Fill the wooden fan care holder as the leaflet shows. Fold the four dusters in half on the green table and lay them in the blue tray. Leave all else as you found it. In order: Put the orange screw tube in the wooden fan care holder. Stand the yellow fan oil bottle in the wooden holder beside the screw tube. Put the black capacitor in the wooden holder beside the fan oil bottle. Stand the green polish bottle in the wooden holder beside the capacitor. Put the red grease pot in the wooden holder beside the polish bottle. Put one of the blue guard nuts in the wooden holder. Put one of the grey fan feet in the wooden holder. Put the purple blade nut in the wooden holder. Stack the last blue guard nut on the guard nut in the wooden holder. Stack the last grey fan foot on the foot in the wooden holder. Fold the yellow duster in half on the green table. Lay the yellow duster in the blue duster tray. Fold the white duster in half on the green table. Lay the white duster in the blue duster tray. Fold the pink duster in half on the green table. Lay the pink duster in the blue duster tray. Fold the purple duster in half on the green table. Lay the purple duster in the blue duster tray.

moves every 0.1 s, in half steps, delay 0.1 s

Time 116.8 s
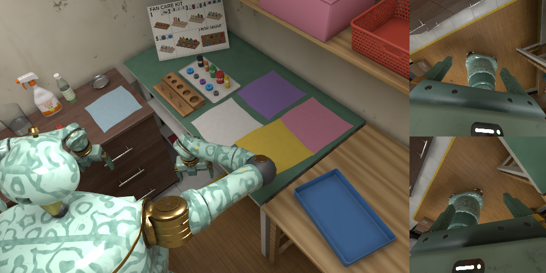C552 R452785418499600500600501502110e513716379 L355768425499600500600501502110e290700397

hold
B501500499
B502501496
R500500500 L500500500 B504503493
B507504489
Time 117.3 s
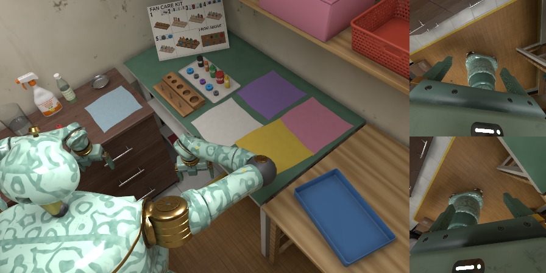C552 R453785418499600500600501501110e513716379 L355768426499600500600501501110e291700397

B509505485
B511506482
B513507479
B516508475
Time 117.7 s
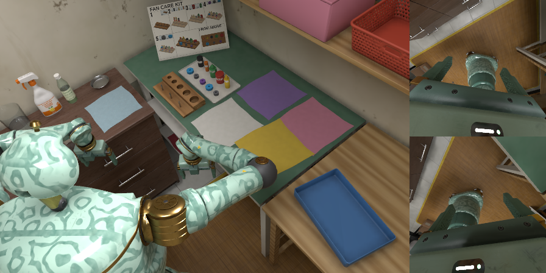C552 R455785419499600500600501496110e513716378 L358768432499600500600501497110e292700405

B518509472
B519510469
B521511466
L500498498 B523512463
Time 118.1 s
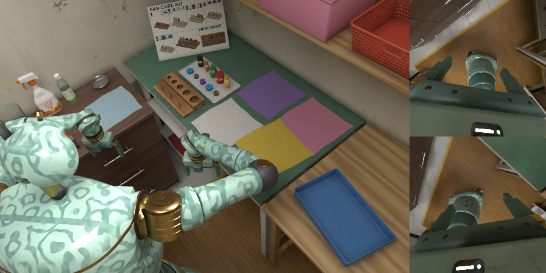C552 R459785422499600500599501488110e514716375 L364768442499600500599501488110e295700421

B524512461
B525513460
B526513458
B527514456
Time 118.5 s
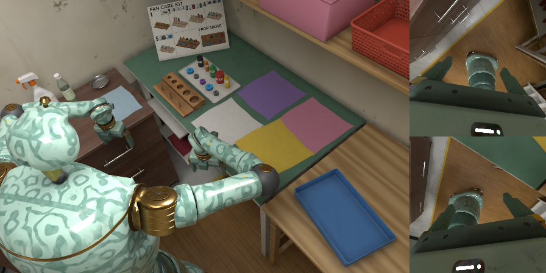C552 R465785424499600500597501476110e514716371 L373768456499600500597501476110e303700442

B529514454
B529515453
B530515452
B530515452
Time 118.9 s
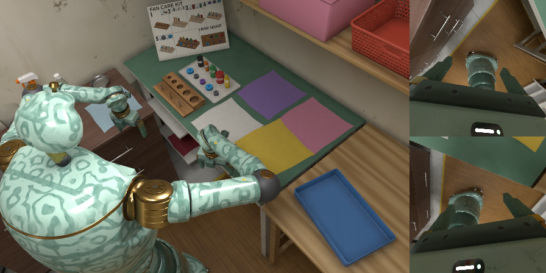C552 R473785425499600500593501463110e514716367 L386768470499600500593501463110e314700466

B530515453
B529515453
B530515452
B529514453
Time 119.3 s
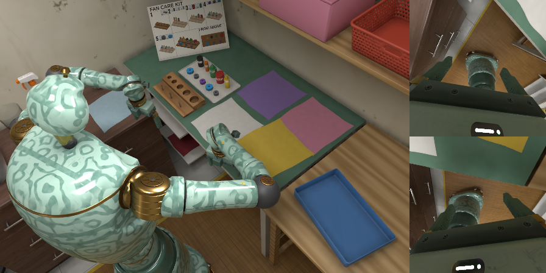C552 R481785426499600500586501450110e513716362 L402768482499600500587501450110e330700489

B529514454
B528514456
B527514457
B525513459
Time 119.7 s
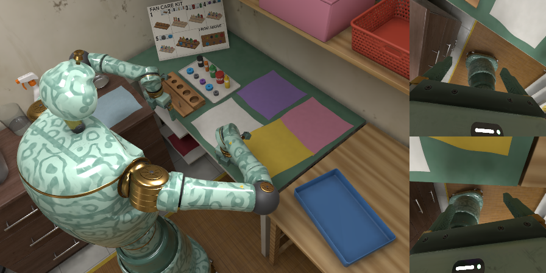C552 R489785425499600500579501438110e512716357 L418768492499600500579501438110e348700509

B524512461
B523512463
B521511466
B519510469
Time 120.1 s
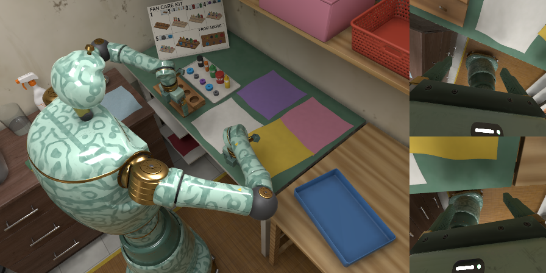C552 R495785424499600500571501429110e510716354 L433768498499600500571501430110e366700523

B518509471
B516509474
B514508477
B512506481
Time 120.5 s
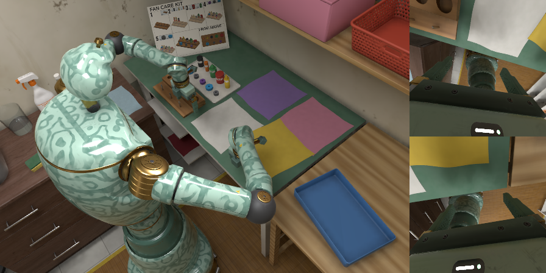C552 R500785422499600500565501424110e509716351 L444768502499600500565501424110e380700533

B510505485
B507504488
B505503492
B503501496
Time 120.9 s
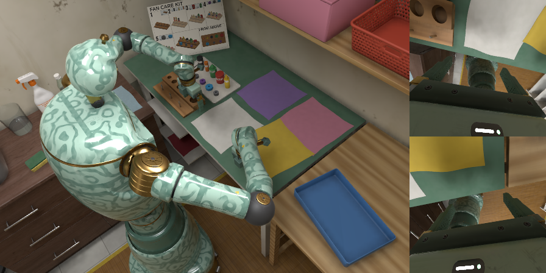C552 R502785421499600500561501421110e508716350 L450768504499600500562501421110e388700538

hold
hold
hold
hold
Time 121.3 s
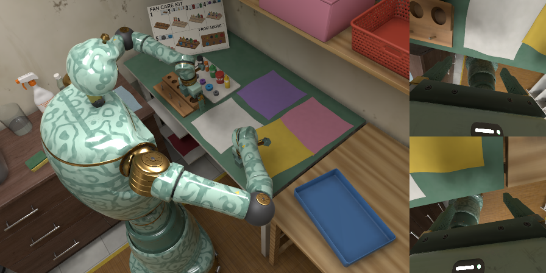C552 R503785421499600500561501421110e508716350 L450768504499600500561501421110e389700538

hold
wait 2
B502501500
B505502500
B509504500
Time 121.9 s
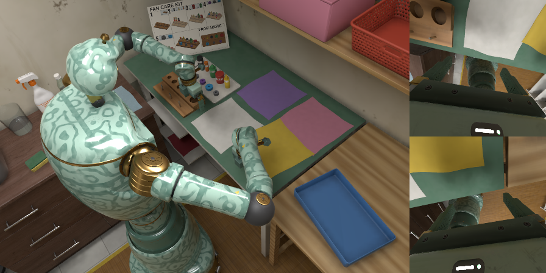C552 R503785421500600500561501421110e508716350 L450768504499600500561501421110e389700539

B513506499
B517507499
B520508499
B522510500
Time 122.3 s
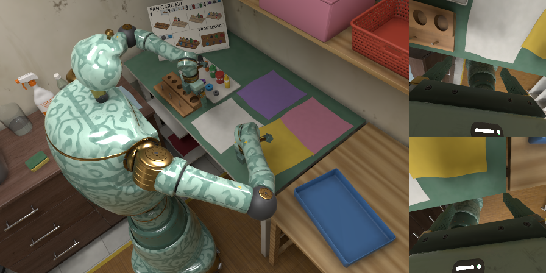C552 R505785426500600500561501421110e511716355 L453768509499600500561501421110e392700544

B524511500
B526511499
B527512499
B527512499
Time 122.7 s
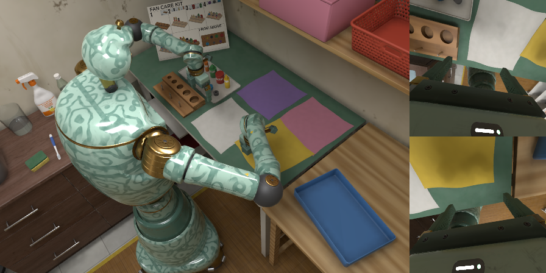C552 R511785436500600500561501421110e516716364 L459768519499600500561501421110e398700553

B527511499
B526511499
B524511499
B521510499
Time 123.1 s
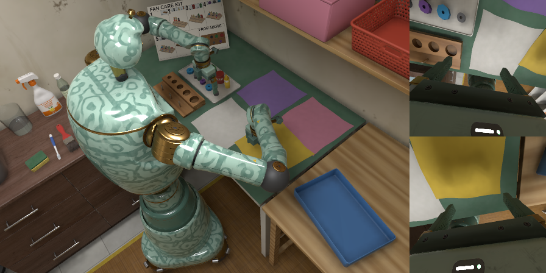C552 R518785448499600500561501420110e523716377 L466768531499600500561501421110e406700567

B519508500
B516507500
B513505500
B509504500
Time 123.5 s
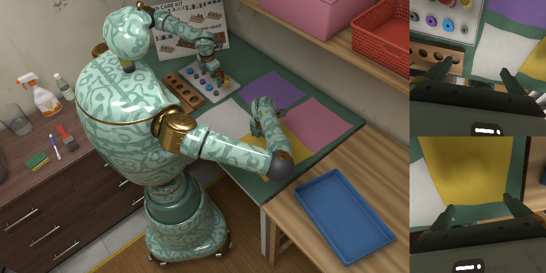C552 R522785455499600500560501420110e526716383 L470768537499600500561501421110e409700573

hold
hold
hold
hold
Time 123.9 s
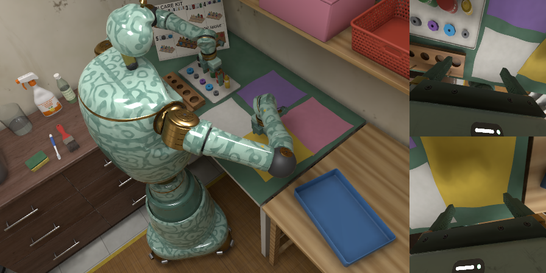C552 R523785457499600500560501420110e528716385 L471768540499600500561501421110e410700575

hold
hold
hold
hold
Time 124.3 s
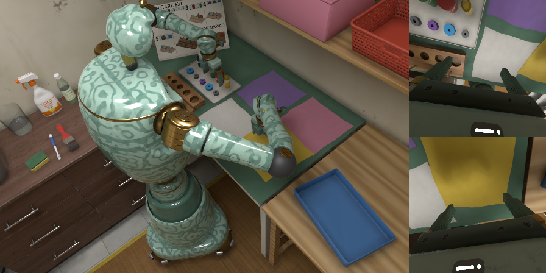C552 R523785457499600500560501420110e527716385 L471768540499600500561501421110e410700575

L497502510500492500497
L494504523500484500500
L493506535500476500497
L489508543500470500500
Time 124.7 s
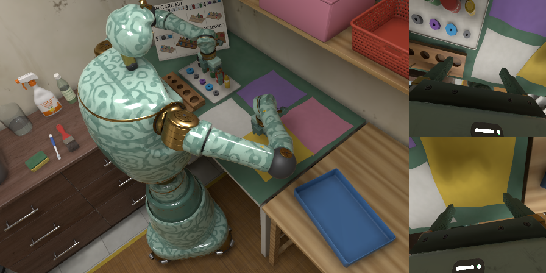C552 R523785457499600500560501420110e527716385 L471768542499600500565501424107e409700575

L489508547500468500497
L489508547500468500500
L489508545500468500497
L489508547500468500500
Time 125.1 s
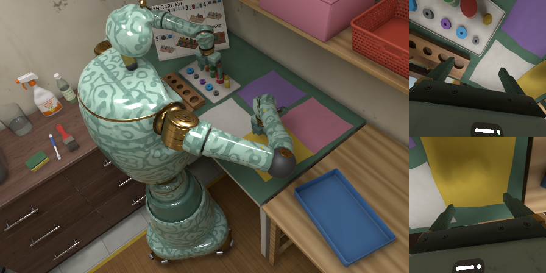C552 R523785457499600500560501420110e527716385 L469770552499600500581501441102e403701577

L489508547500468500497
L489508547502468500500
L491508545502468500497
L491508545500468498500
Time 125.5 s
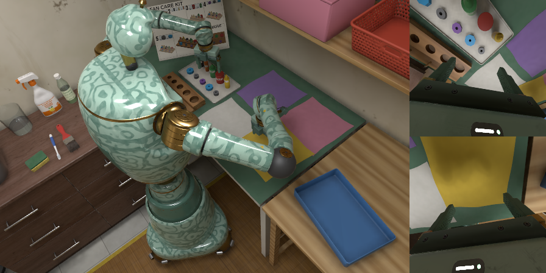C552 R523785457499600500560501420110e527716385 L466772562499600500593501462096e398702578

L489508547500468498497
L489508547500468500500
L489506547500468500497
L491508545502468500500
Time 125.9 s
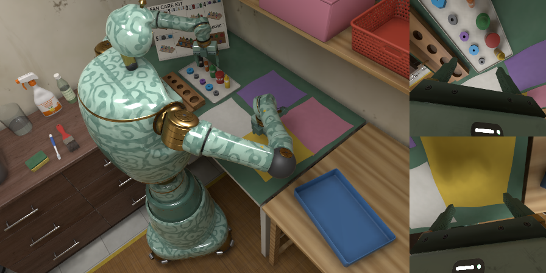C552 R523785457499600500560501420110e527716385 L464774572500600500599500486090e395704578

L489508547502468500497
L489508547500468500500
L489508547500468500497
L489508545500468500500
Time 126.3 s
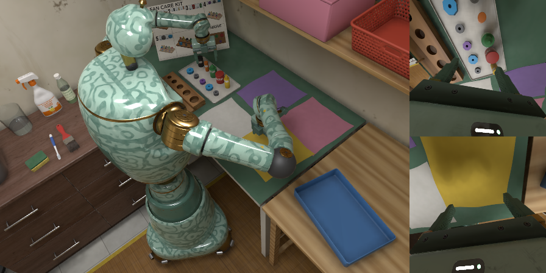C552 R523785457499600500560501420110e527716385 L462776582499600500599501510084e393705578

L491508545500468498497
L491508545502468498500
L489508547502468500497
L489508545500468500500
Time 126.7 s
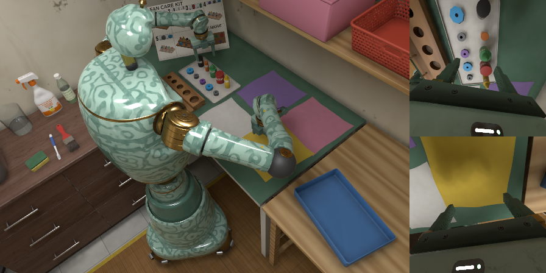C552 R523785457499600500560501420110e527716385 L460778592500600500594500534078e392706578

L492510541500468500497
L493514535500468500500
L494524529500478500497
L492536523502488500500
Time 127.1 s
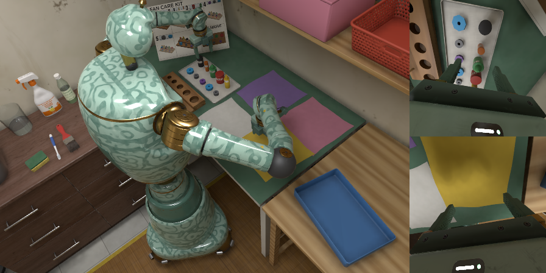C552 R523785457499600500560501420110e527716385 L459780601500600499583501556072e393708578

L496538514502494500497
L499532504
L500518500500500498497
hold
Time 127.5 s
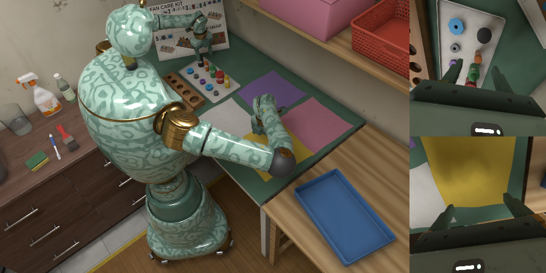C552 R523785457499600500560501420110e527716385 L458788604499600500579501561066e395711577

L498500500500500500497
hold
L500498498500500500497
hold
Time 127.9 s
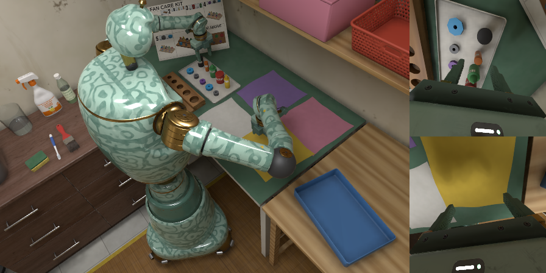C552 R523785457499600500560501420110e527716385 L458789604500600500579500561060e395712576

L500498500500500500497
hold
L500506500500500500497
L500516498
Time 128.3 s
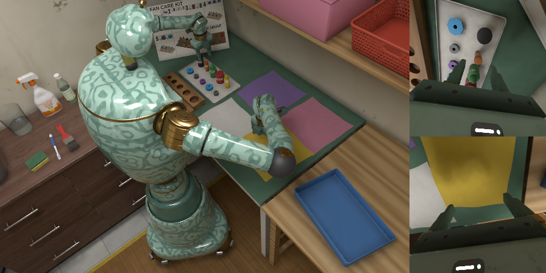C552 R523785457499600500560501420110e527716385 L458789604500600500579500561054e395712576

L500530498502502500500
L500544498
L500550498
L500546498
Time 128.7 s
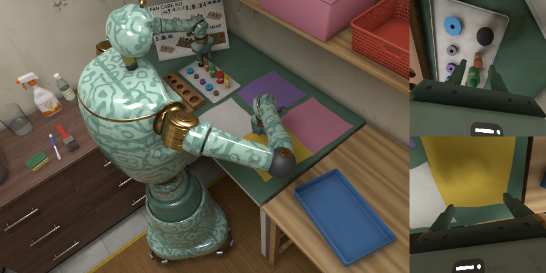C552 R523785457499600500560501420110e527716385 L458796604500600500580500560051e398717574

L498538500
L498530498
L498518500
L498508500
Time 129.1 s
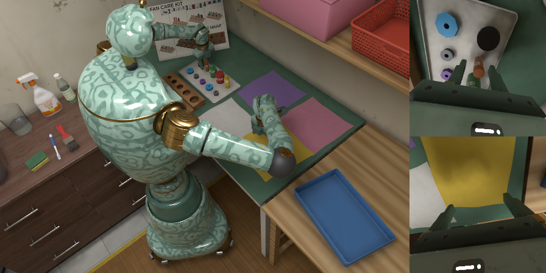C552 R523785457499600500560501420110e527716385 L458804604500600500580500560051e400720573

hold
hold
L500498500500500500497
hold
